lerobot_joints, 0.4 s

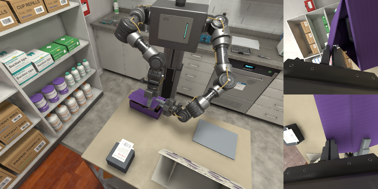R joints 99 -4 -120 85 -63 -4 98, 572 -19 172, 27 -4 -96, -95 15 -27, 2. L joints 57 22 -84 62 -44 57 83, 491 14 127, -35 -93 -14, 50 -6 -86, 8. Torso joints 902. Base. Camera 1163 141 895, -65 -23 -72, -34 94 1
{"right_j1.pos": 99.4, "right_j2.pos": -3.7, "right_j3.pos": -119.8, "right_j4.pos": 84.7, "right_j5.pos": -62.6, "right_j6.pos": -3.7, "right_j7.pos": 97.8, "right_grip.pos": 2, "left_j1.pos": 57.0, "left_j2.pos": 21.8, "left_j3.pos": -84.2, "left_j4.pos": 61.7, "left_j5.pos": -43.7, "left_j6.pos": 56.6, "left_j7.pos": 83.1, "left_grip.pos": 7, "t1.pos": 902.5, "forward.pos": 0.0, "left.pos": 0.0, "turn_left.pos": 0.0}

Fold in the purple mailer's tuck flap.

{"right_j1.pos": 92.8, "right_j2.pos": -4.4, "right_j3.pos": -120.3, "right_j4.pos": 72.1, "right_j5.pos": -61.3, "right_j6.pos": 10.0, "right_j7.pos": 87.7, "right_grip.pos": 0, "left_j1.pos": 57.1, "left_j2.pos": 21.8, "left_j3.pos": -84.6, "left_j4.pos": 61.9, "left_j5.pos": -43.5, "left_j6.pos": 57.0, "left_j7.pos": 82.3, "left_grip.pos": 0, "t1.pos": 902.5, "forward.pos": 0.0, "left.pos": 0.0, "turn_left.pos": 0.0}
